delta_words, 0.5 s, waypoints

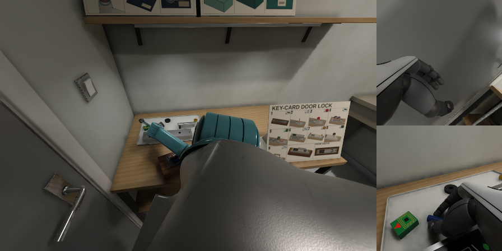R -221 559 627, -55 74 39, 58 0 81, 3, tips 16 33 124, 16 58 126, 6 44 74. L -121 606 -329, -10 18 98, 99 1 10, 38, tips 15 -20 124, 21 -74 125, 4 -74 125. Base. Head -76 40. Camera 1396, 0 65 76, 100 0 0

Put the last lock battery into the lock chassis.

R right 6 up 40 near 9 tipnear 3 ccw 2 tipright 1 close 3t500507499i501495498m500500495 L right 0 open 1t500501500i500500500m500500500 B500500500
